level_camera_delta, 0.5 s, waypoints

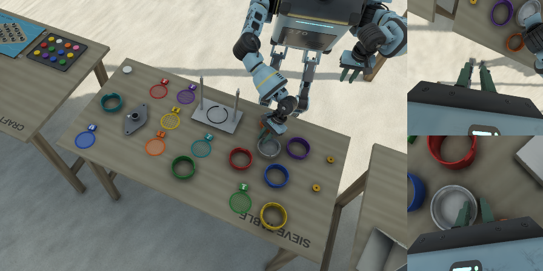R 280 1214 728, -38 89 -26, -57 0 82, 24. L 571 913 825, 0 100 0, -97 0 24, 24. Base. Camera 1241, 0 85 52, 100 -1 0

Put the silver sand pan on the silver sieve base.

R500502500500500500476 L500500500
